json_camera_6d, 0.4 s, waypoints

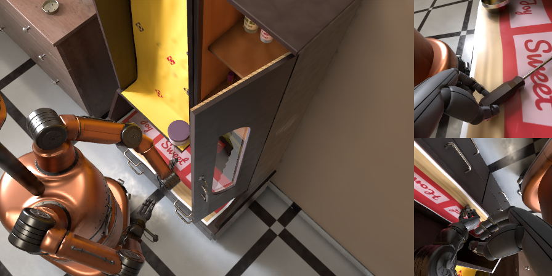R -230 278 1953, 52 -82 24, -29 9 95, 13, tips 12 27 104, 18 52 105, 3 52 105, -11 53 103. L -185 168 2158, 37 2 93, 93 6 -37, 11, tips 14 -22 104, 13 -54 105, 6 -38 53, -9 -36 47. Camera 2425, 3 -39 -92
{"right": {"position": [-0.230, 0.278, 1.953], "rotation": [0.805, 0.562, 0.190, -0.289, 0.093, 0.953], "gripper": 0.013, "thumb": [0.012, 0.027, 0.104], "index": [0.018, 0.052, 0.105], "middle": [0.003, 0.052, 0.105], "ring": [-0.011, 0.053, 0.103]}, "left": {"position": [-0.185, 0.168, 2.158], "rotation": [0.060, -0.998, 0.001, 0.926, 0.055, -0.374], "gripper": 0.011, "thumb": [0.014, -0.022, 0.104], "index": [0.013, -0.054, 0.105], "middle": [0.006, -0.038, 0.053], "ring": [-0.009, -0.036, 0.047]}}

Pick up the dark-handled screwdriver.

{"right": {"position": [-0.230, 0.278, 1.953], "rotation": [0.805, 0.562, 0.190, -0.290, 0.093, 0.953], "gripper": 0.013, "thumb": [0.012, 0.026, 0.105], "index": [0.018, 0.052, 0.105], "middle": [0.003, 0.052, 0.106], "ring": [-0.011, 0.053, 0.103]}, "left": {"position": [-0.185, 0.168, 2.158], "rotation": [0.065, -0.998, 0.002, 0.925, 0.060, -0.375], "gripper": 0.027, "thumb": [0.014, -0.010, 0.105], "index": [0.013, -0.066, 0.105], "middle": [0.006, -0.037, 0.056], "ring": [-0.009, -0.034, 0.050]}}
